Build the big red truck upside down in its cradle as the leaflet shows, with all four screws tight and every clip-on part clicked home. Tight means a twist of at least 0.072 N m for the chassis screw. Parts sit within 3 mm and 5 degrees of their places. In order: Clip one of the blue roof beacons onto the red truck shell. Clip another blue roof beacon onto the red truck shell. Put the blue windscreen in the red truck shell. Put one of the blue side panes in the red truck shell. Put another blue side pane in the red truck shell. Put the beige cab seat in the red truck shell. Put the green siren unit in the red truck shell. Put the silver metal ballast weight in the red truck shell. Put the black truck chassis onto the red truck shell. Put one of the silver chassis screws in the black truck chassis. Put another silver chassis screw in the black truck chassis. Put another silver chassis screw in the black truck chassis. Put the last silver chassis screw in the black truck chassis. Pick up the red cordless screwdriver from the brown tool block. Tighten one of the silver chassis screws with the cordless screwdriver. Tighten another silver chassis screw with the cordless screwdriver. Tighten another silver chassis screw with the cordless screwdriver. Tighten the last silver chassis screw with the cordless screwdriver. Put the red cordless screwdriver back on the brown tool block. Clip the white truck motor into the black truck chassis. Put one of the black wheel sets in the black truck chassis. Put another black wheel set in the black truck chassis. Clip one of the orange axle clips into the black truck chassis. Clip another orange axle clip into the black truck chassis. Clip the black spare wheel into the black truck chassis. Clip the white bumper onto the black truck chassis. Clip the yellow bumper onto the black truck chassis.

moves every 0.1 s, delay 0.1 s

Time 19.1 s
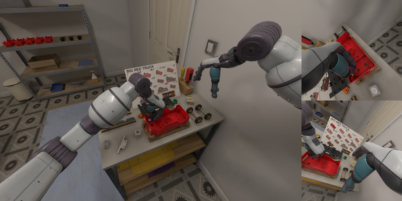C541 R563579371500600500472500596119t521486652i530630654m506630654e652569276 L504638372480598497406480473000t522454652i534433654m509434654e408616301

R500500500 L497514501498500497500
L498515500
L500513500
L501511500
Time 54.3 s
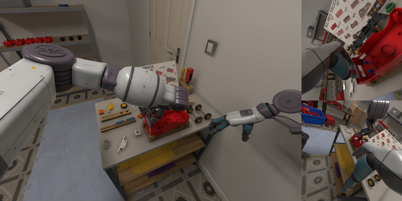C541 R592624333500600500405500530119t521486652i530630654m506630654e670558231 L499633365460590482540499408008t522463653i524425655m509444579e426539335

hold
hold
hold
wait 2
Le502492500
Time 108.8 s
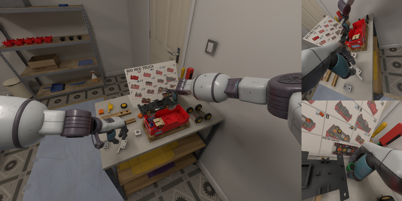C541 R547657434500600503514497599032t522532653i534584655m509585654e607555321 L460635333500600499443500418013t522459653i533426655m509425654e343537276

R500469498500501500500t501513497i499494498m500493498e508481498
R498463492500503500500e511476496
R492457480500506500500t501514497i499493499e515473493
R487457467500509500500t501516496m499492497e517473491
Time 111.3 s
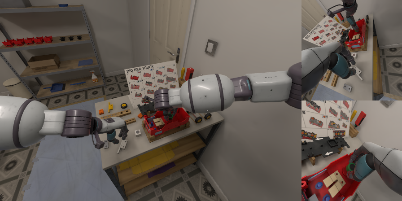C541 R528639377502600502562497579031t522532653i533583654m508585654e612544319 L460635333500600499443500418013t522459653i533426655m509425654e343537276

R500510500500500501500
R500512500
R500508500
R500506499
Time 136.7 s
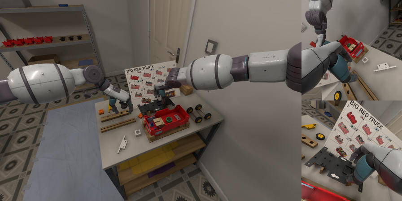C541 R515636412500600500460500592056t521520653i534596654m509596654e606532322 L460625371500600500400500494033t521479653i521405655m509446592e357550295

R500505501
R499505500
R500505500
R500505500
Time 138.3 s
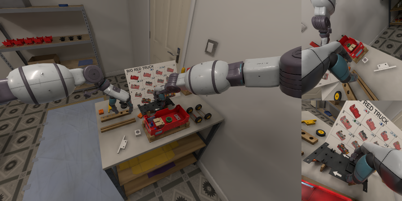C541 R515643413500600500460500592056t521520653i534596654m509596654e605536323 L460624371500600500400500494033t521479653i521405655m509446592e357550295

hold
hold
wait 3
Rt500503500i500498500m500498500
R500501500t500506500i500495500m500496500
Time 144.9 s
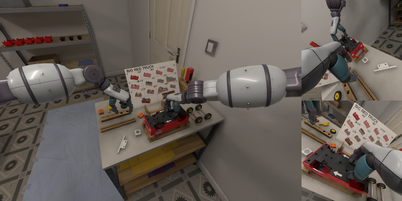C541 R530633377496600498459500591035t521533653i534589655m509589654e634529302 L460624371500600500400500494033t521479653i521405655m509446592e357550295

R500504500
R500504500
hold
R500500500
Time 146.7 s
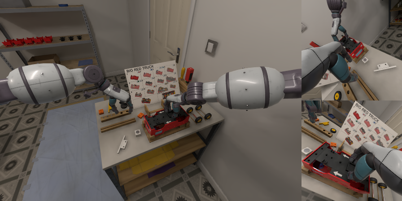C541 R530634377496600498459500591042t520530653i534592654m508592654e634530303 L460624371500600500400500494033t521479653i521405655m509446592e357550295

Rt500497500i500501500
Ri500498500
hold
Rt500501500i500498500
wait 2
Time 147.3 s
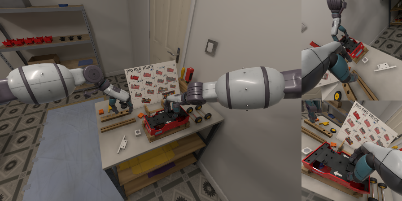C541 R530634377496600498459500591044t520528653i534591654m508594654e634530303 L460624371500600500400500494033t521479653i521405655m509446592e357550295

hold
Lt500505501i500493501
Lt500516502i500481501
Lt500526501i500475500
Lt500528498i501477498
Lt500520497i501483497
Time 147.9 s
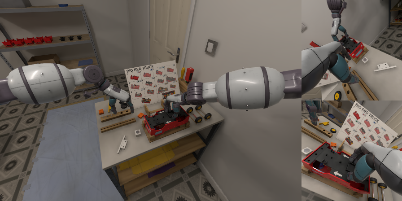C541 R530634377496600498459500591044t520528653i534591654m508594654e634530303 L460624371500600500400500494064t521499655i521383656m509446592e357550295

hold
hold
hold
R500491500 L495503505502501500500t500497501i499502501
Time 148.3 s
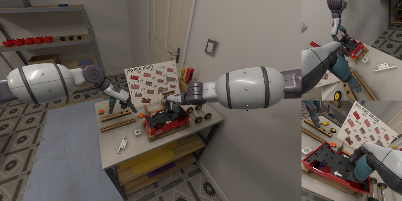C541 R530634377496600498459500591043t520528653i534591654m508594654e634530303 L460624371500600500400500494084t521514652i522372653m509446592e357550295

R500481500m501500500 L490507511503502499500t500494501i499506501
R504470499500498500500t500499500 L486511516504503499500t500491501i499509501
R511467496499495499500t501496500m500499500e510476486 L484514518505504499500t500489501i500510501
R526469493500489499500i500501500e519473475 L484515518506504499500t500489500i500510500
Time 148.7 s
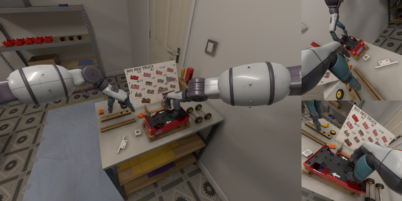C541 R531625377497600498457500590044t520528653i534591654m509594654e637524299 L456628376501600504400501498073t521506653i521380655m509446592e357553294

R540476490500483499500e525477467 L484514517506504499500t500489500i500510500
R547485489500481500500m500499501e528485463 L486513515505503499500t500489500i500511500
R545490489500481500500e529503464 L488511514505503499500t500491499i500511495
R543495490500481500500t500499500e530521465 L489511513505503499500t500490494i501511489e501506500
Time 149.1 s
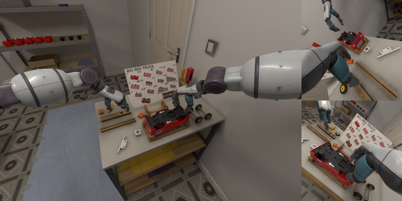C541 R547617373498600499438500578047t521525653i534592654m509593654e648519285 L450634384504599512400503503053t521493653i521393655m509446592e357557294

R545503488499481499500e530541465 L488516512504503500500t501489487i502510484
R548502489501480499500e527540463 L489509516505502499500t502490483i503508485
R550512486500479499500e521534468 L488517512503502499500t502493486i502509491
R542517489500482500500 L488515513504502499500t502494491i502509496
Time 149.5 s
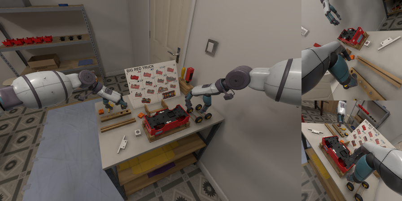C541 R566617368500600500418500557048t521524653i534592654m509592655e659533270 L445639389506598518400505508031t523479639i524408637m509446592e358560294

R530523492499487500500 L488517511504503500500t500492496i501510499
R515519496499493500500 L490517510503502499500t500490499i501510500
L492513510502502499500t500492500i501505500
R501501500 L494513507502501500500t500494500i500505500
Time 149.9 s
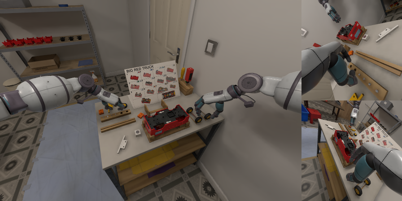C541 R576624365499600500410500543048t521524653i534592654m509592655e661538267 L441645394508597522401506511016t524469633i526420635m509446592e359564295

L495511505502501500500t500493500i500503500
L496509503t500501500i500501500
L497508503501501500500t501501499i501504499m500500499
L498507502501500500500t500501500i500501500m500500501
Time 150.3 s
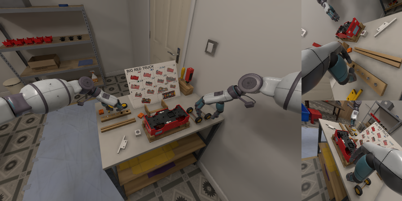C541 R577624365500600499410500543048t521524653i534592654m509592655e661538267 L439649396509597524401506513010t524464633i526422635m509446592e361567295

L499507501t500496500
L499506501m500500501
L500505501t500499500i500501500
L500504500t500497498i500504498m500500498
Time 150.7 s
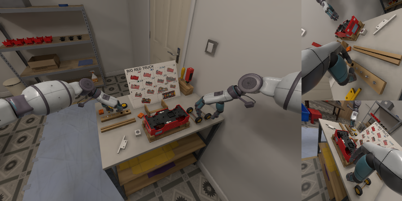C541 R577624365500600499410500543048t521524653i534592654m509592655e661538267 L438652397509597524401506513007t524462633i526424635m509446593e361568295

L500503500t500499500i500500501m499500500
L500503500t500499500i500501500
L500502500t500499501i500498501m500500501
L500502500
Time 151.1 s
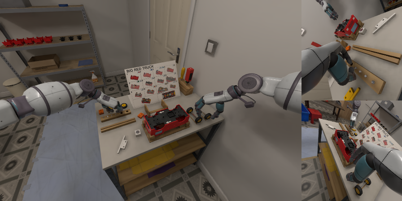C541 R577624365500600499410500543048t521524653i534592654m509592655e661538267 L438653397509597525401506513005t524461633i527425635m508446593e361569295

L500502500
hold
L500501500
hold
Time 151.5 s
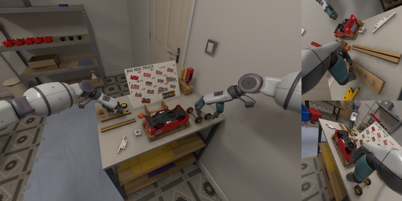C541 R577624365500600499410500543048t521524653i534592654m509592655e661538267 L438654397509597525401506513005t524460633i527424635m509446593e361569295

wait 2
L500501500
L499503501e501499502
L498504501499500499500e502500502
L498504501e502501502
L498503501
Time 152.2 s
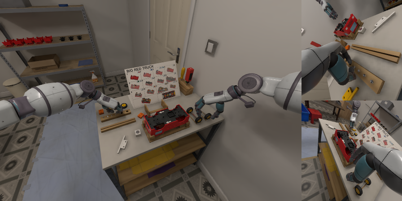C541 R577624365500600499410500543048t521524653i534592654m509592655e661538267 L438655397509597524401506513005t524460633i527424635m509446593e362569296

L499505500
L500504500
L500504500
L500504500
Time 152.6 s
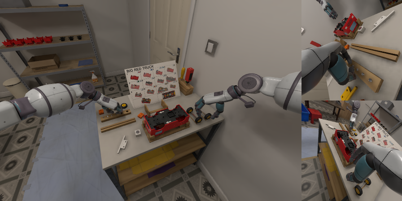C541 R577624365500600499410500543048t521524653i534592654m509592655e661538267 L437657397510597524401507513005t524460633i527424635m509446593e362570296

L500505500
L500505500
L499505500
L499504500
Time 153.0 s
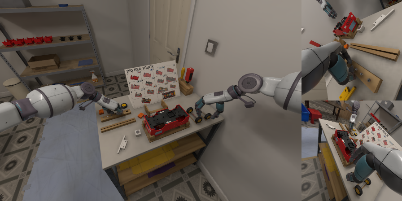C541 R577624365500600499410500543048t521524653i534592654m509592655e661538267 L437659397510597524401507513005t524460633i527424635m509446593e363572296

L500504500
L500504500
L500500500
Li499499500
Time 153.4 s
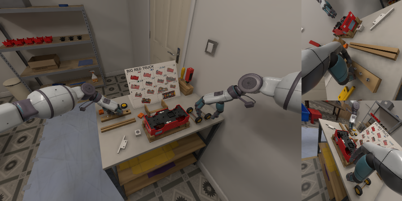C541 R577624365500600499410500543048t521524653i534592654m509592655e661538267 L437660397510597524401507513004t524460633i527424635m509446593e363572296

hold
hold
hold
hold
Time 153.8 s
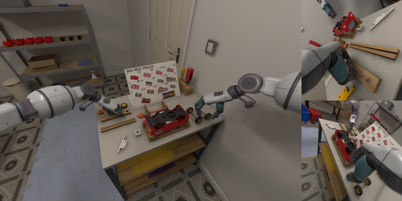C541 R577624365500600499410500543048t521524653i534592654m509592655e661538267 L437660397509597524401506513005t524460633i526423635m509446593e363572296

L500498499t500498500i500501500
L500496499t500495500i501505500
hold
Lt500496500i501505500
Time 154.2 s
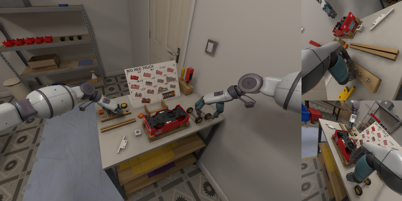C541 R577624365500600499410500543048t521524653i534592654m509592655e661538267 L437659397509597524401506513001t524457633i527426635m509446593e362571296

Lt500497500i500505500
Lt500497500i500505500
Lt500497500i500505500
Lt500501500i500501500
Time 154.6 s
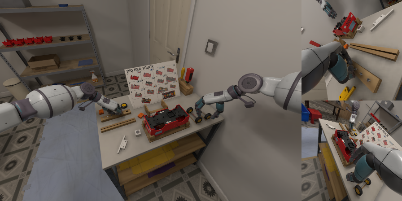C541 R577624365500600499410500543048t521524653i534592654m509592655e661538267 L437659397509597524401507513000t524454634i527431636m509446593e363571296

Lt500498498i500502498m500500498
Lm500501496
Lt501496498i501504498
Lm500500496
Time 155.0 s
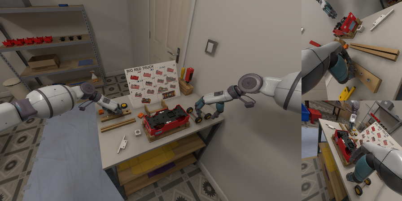C541 R577624365500600499410500543048t521524653i534592654m509592655e661538267 L437659397509597524401506513000t524454633i527431635m509446590e363571296

Lm500500496
Lm500500496
Lm500500496
hold
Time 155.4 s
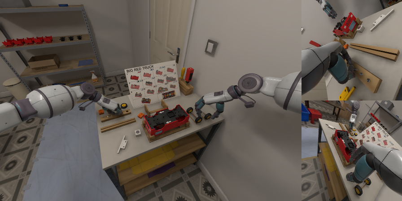C541 R577624365500600499410500543048t521524653i534592654m509592655e661538267 L437659397509597524401507513000t524454633i528431636m509446586e362571296

Lm500499497
hold
hold
L499499500
L499496500
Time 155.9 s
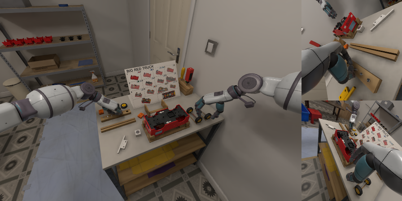C541 R577624365500600499410500543048t521524653i534592654m509592655e661538267 L437659397509597524401507513000t524454633i528431636m509445582e362571296

L500492500
L500488499
L501479499
L505470498499501500500e495485500
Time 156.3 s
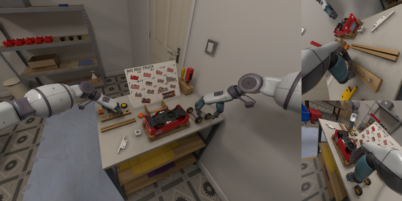C541 R577624365500600499410500543048t521524653i534592654m509592655e661538267 L437655397509597524401506513000t524454633i528431636m509445582e361569295

L516464494e495482501
L529464488e496482501
L542467482e498484502
L550469479e501485505
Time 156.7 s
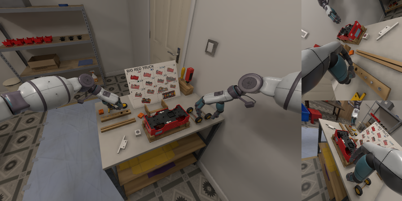C541 R577624365500600499410500543048t521524653i534592654m509592655e661538267 L446640393509597523401506513000t524454633i528431636m509445582e359562295

L555474477e505488508
L556476477e508488511
L557480477e511490513
L556486476e514492515
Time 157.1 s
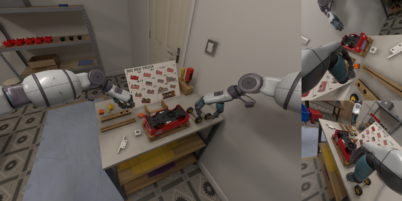C541 R577624365500600499410500543048t521524653i534592654m509592655e661538267 L468629384509597523401506513000t524454633i528431636m509445582e363557300

L552490478e515493516
L544497481e515496515
L532506487e513502511
L521511492e509505507
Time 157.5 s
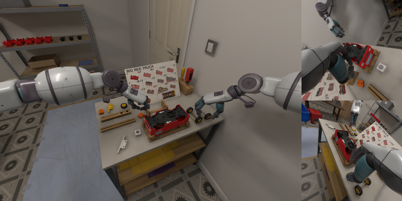C541 R577624365500600499410500543048t521524653i534592654m509592655e661538267 L489627375509597523401506513000t524454633i528431636m509445582e369554306

L509514496e505507503
L503515498e502507501
L500509501
L500508500
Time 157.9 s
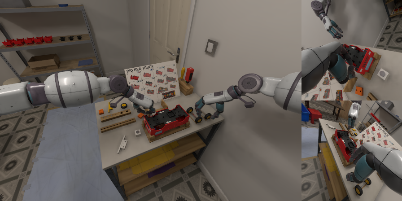C541 R577624365500600499410500543048t521524653i534592654m509592655e661538267 L493632374509597523401506514000t524454633i528431636m509445582e371557307

L500505500
L500503500
L500502500
hold
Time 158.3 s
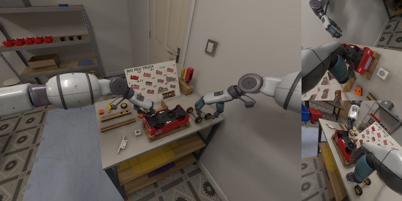C541 R577624365500600499410500543048t521524653i534592654m509592655e661538267 L493634374510597523401507514000t524454633i528431636m509445582e371558307

L500500499501500500500
hold
hold
hold
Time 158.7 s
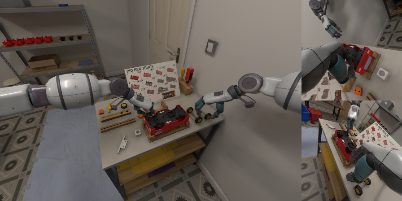C541 R577624365500600499410500543048t521524653i534592654m509592655e661538267 L493634374510597524401506514000t524454633i528431636m509445582e371558307

L500501501501500504500
L501502501503500508500
L503501500503500510500
L502501500503500509500
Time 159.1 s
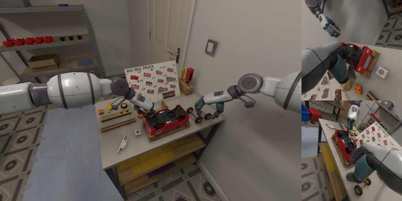C541 R577624365500600499410500543048t521524653i534592654m509592655e661538267 L493635374503596526401499514000t524454633i528431636m509445582e373554310

L501502500502500506500
L500504500
L500505500
L500504500
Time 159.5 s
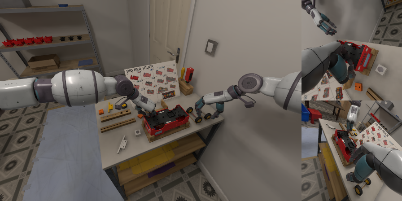C541 R577624365500600499410500543048t521524653i534592654m509592655e661538267 L493636374496596528401492514000t524454633i528431636m509445582e375553312

hold
hold
hold
L500501500
L500502500
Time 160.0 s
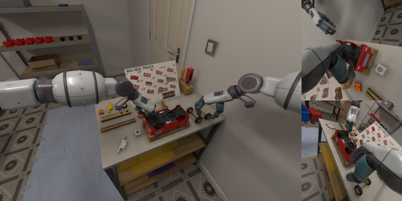C541 R577624365500600499410500543048t521524653i534592654m509592655e661538267 L493636374496596528401492514000t524454633i528431636m509445582e375553312

L500503500
L500503500
L500503500
L500503500
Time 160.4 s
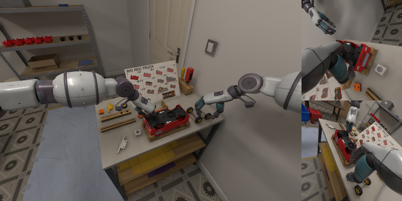C541 R577624365500600499410500543048t521524653i534592654m509592655e661538267 L493638374496596528401492514000t524454633i528431636m509445582e375554312

L500503500
L500503500e501498501
L500503500
L500503500
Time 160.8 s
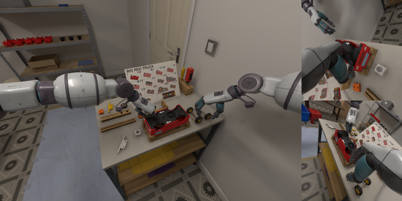C541 R577624365500600499410500543048t521524653i534592654m509592655e661538267 L493639374496596528401492514000t524454633i528431636m509445582e376554312

L500500500t501497499
hold
hold
hold
